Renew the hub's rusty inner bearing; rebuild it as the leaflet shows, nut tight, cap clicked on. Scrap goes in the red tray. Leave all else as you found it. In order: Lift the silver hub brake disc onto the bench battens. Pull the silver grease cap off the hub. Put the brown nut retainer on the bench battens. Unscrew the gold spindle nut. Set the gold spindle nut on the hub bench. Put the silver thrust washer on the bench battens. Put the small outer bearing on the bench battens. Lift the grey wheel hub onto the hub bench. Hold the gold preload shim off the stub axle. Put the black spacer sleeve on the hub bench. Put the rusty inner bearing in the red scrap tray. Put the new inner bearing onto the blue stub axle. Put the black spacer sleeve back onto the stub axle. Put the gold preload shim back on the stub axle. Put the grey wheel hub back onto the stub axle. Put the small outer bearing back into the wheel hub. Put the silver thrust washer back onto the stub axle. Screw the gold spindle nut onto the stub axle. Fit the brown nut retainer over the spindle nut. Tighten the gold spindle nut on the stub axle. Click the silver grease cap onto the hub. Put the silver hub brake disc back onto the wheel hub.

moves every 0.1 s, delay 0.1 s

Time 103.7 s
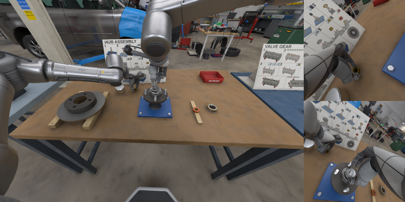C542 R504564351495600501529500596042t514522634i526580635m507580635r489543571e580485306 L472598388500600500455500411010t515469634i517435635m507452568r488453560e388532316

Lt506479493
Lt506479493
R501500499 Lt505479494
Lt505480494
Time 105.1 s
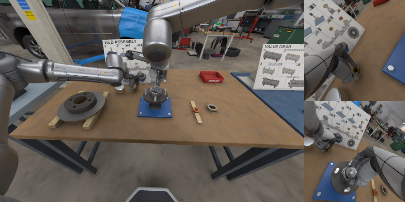C542 R505567351494600501529500596041t514522634i526579635m507579635r489543571e580486306 L472599388500600500455500411010t515469634i517434635m507452568r488453560e388532316

Rt501504500i500495500m500495500
Rt501504500i500495500m500495500 Lt500499500i499498500
Ri500495500m500495500 Lt500499500
Rt501504500i500495500m500495500 Lt499503499i499493500m500500501
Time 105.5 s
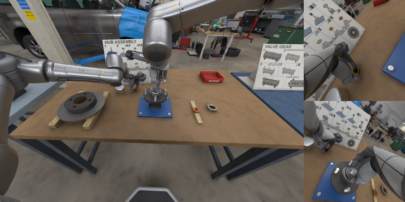C542 R505567351494600501529500596028t515528634i526572635m507572635r489543571e580486306 L472599388500600500455500411013t515472634i517434635m507452568r488453560e388532316

Rt501504500i500495500m500495500 Lt499506500i499487500m500502504r500502505
Rt500499500i500495500m500500499 Li499486500m500501508r500501505
Ri500495500m500501500 Lt500502500i500488500m500499505r501501506
Ri500495500 Lt500499500m500500507r501501506
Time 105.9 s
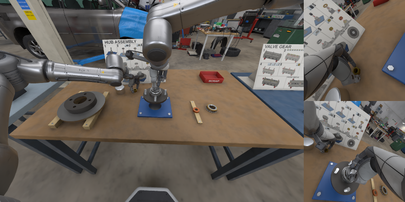C542 R505566351494600502529500596020t515531634i526566636m507569636r489543571e580485306 L472599388500600500455500411022t514477634i516425635m507453572r488455564e388532316

Ri500494500 Lt500497500i500497500m499500506r501502506
R501500499i500494500 Lt501492499i501506499m499501504r500501503
Ri500493499 Lt501488498i501512499m500500497r500500498
Rt500503500i499497499m500498499 Lt501488498i501514499m500500496
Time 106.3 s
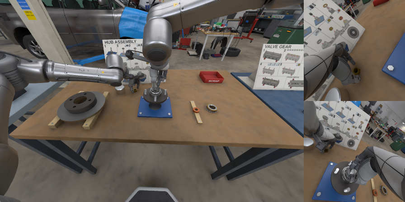C542 R505566351494600502529500596021t515529634i526562636m507570636r489543571e580485306 L472599388500600500455500411024t514476634i516419635m507453579r490456570e388532316

Rt501507499i499496498m500496499r500500499 Lt500492498r500500497
Rt501511498i498495498m500494498r500500497 Lt499498500i500503500m500500497r500500497
Rt501511497 Lt499505501i499496500m500500497r500500497
Rt500509497r500500497 L500495499m500499498r500499498
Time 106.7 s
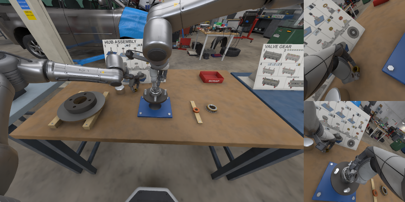C542 R505566351494600502529500596015t516533634i526560636m507567635r489543570e580485306 L472599388500600500455500411009t516466633i517429635m507453575r489456567e388532316

Rt500509497r500500497 L500487499t499502501i499498501m500500501r500500501
Rt500509497i498494497r500500497 L501485499t499505501i500498501m500500503r500501506
Rt500509498r500500497 L501491499i500498500r500501506
Lm500500502
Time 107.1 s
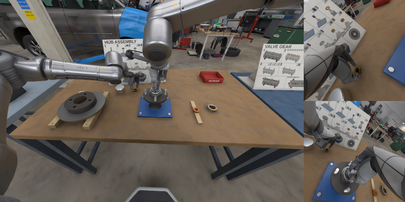C542 R505566351494600502529500596015t516533633i526560636m507567635r489543566e580485306 L472595388500600500455500411016t515471634i516425636m507453574r489456567e388530315

Rt500509498r500501497 Li500499500m500500502
Lm500500502
Lm500500502
Rt500508498r500501498 Lm500500502
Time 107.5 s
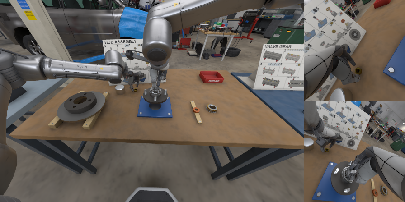C542 R505566351494600502529500596015t516533634i526561635m507567635r489544563e580485306 L472595388500600500455500411020t514475634i516423635m507453577r489456571e388530315

Rt500508498 L502499499m500500502
Rt500508498r500501498 Lm500499502
Rt500508498r500502499
Rt500509498
Rt500509498
Rt500508498
Rt500508497 Lt499504500i500496501m500500503
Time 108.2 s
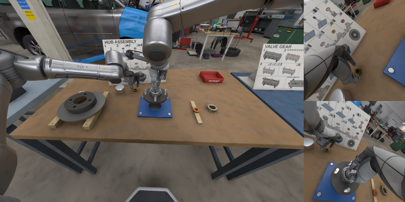C542 R505566351494600502529500596015t516533634i526561635m507568635r489547560e580485306 L472595388500600500455500411021t514475634i517423635m507453580r489456571e388530315

Rt500508497 Lt497514502i500483502m499498521
Rt500508498 Lt496522501i506474501m498476544
Rt500509498 Lt495529498i508475499m498446549
Lt497522497i506482497m501440532
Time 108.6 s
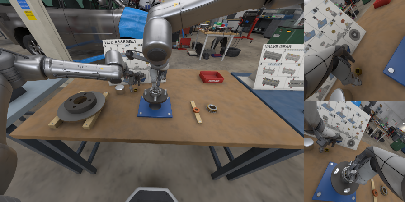C542 R505566351494600502529500596015t516533633i526561635m507567635r489547560e580485306 L472595388500600500455500411053t511492636i519402637m505442615r489456571e388530315

Lt498513498i504490498m502458511
Lt499505499m502481501
Li502498500
R501499498 L501498499t500498501i501504501m500502500
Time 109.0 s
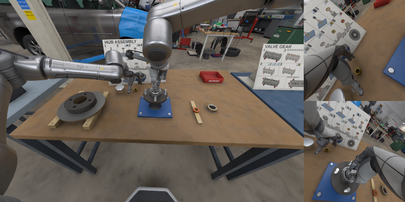C542 R505566351494600502529500596015t516533634i526561635m507567635r489547560e580485306 L472595388500600500455500411104t509510633i525388635m507388636r489456571e388530315

R501492498 L501493499t501495501i500508501m500507500
R502483498 L501485498t501492500i500510500m500510499
R509476498 L501473497t501491500i500510499m500511499
R519476498 L503462496t501493500i500510500m500511500
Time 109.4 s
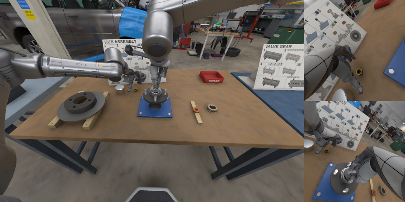C542 R505562351494600501529500596015t516533634i526561635m507567635r489547560e581484305 L472591388500600500455500411091t510504634i526398636m507396635r489456571e388529314

R538486498 L506457494500501500500i500510500m500511500e505476496
R554501499 L509456491t501498498i500510500m500511500e506476496
R560516499 L513457486500502501500t501494500i500510500m500510500e506478496
R556526498 L517461482500503501500t501491500i500504500m500505500e507479496
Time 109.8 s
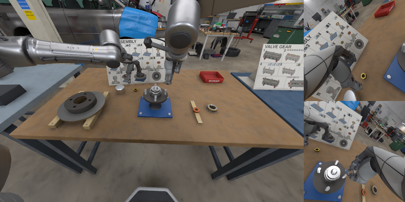C542 R519558351494600502529500596015t516533634i526561635m507567635r489547560e595484299 L474576386500600500455500411073t511498634i526409635m507409635r489456571e389519312

R546538498 L519466477500503500500t502490500i500503500m500503500
R536547498e525522499 L522471473500503500500t501495500m501500500
R525554499e513522508 L525478469499504500500t500497500i500504500m500504500
R517556499e505523515 L527484467499504500500i500501500m500501500
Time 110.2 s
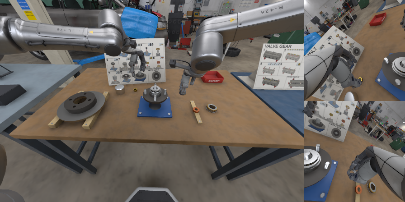C542 R538573350494600501528500596015t516533634i526561635m507567635r489547560e610492295 L482561377500600501451501413057t512488634i526415635m507414635r489456571e391511311

R509548499 L529490466500504500500t501496500
R503537499 L530494465500505500500i500501500m500501500
R500525498 L529498464499505500500t500493500i500503500m500503500r500500498
R500516498 L528500465499505500500t500498500i500499500m500499500r500500501
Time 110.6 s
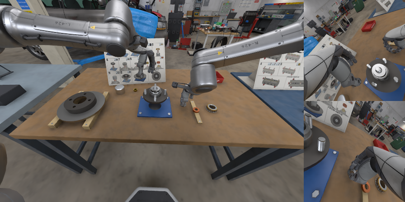C542 R543594350494600501528500596015t516533634i526561635m507567635r489547560e611501301 L494557363500600501445500416053t513485634i526416636m507416635r489456571e395506311

R500508499 L524510470500504500500i500498500m500498500r500500501
L517520478500503500500e510506509
R499500499 L509529488e506512510
L503530496
